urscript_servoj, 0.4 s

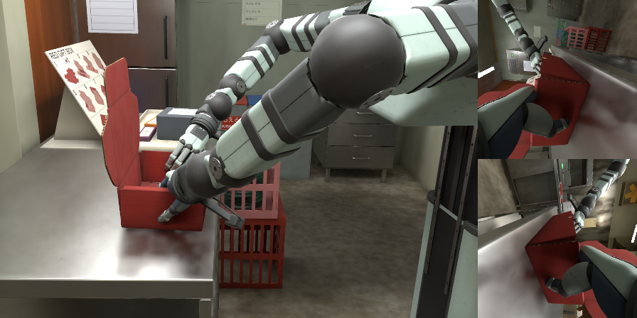R joints 77 65 68 109 1 -3 -148, 499 -172 882, 57 15 -80, 10 96 25, 8, tips 12 28 104, 17 47 104, 3 50 104, -11 50 103. L joints 92 37 48 98 -11 -4 -135, 523 44 883, 53 -27 -81, 12 96 -24, 6, tips 11 -28 104, 17 -46 104, 4 -48 104, -10 -49 104. Torso joints 773. Base. Camera 499 829 1244, -13 -94 -31, -99 13 2
servoj([1.3504, 1.1287, 1.1796, 1.8972, 0.0126, -0.0503, -2.5822]) # right
rq_move(231) # right
set_thumb([0.012, 0.028, 0.104]) # right
set_index([0.017, 0.047, 0.104]) # right
set_middle([0.003, 0.050, 0.104]) # right
set_ring([-0.011, 0.050, 0.103]) # right
servoj([1.5988, 0.6473, 0.8345, 1.7121, -0.1881, -0.0732, -2.3635]) # left
rq_move(237) # left
set_thumb([0.011, -0.028, 0.104]) # left
set_index([0.017, -0.046, 0.104]) # left
set_middle([0.004, -0.048, 0.104]) # left
set_ring([-0.010, -0.049, 0.104]) # left
set_torso([0.773])
set_base([0.000, 0.000, 0.0000])

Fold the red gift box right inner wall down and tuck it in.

servoj([1.2481, 1.1295, 1.1717, 1.8267, -0.1767, -0.1616, -2.6041]) # right
rq_move(255) # right
set_thumb([0.013, 0.034, 0.103]) # right
set_ring([-0.010, 0.047, 0.101]) # right
servoj([1.4814, 0.6867, 0.8538, 1.6657, -0.3570, -0.1243, -2.4084]) # left
rq_move(255) # left
set_thumb([0.013, -0.032, 0.103]) # left
set_index([0.017, -0.046, 0.105]) # left
set_middle([0.004, -0.045, 0.103]) # left
set_ring([-0.010, -0.046, 0.102]) # left
set_base([0.000, 0.000, 0.0004])
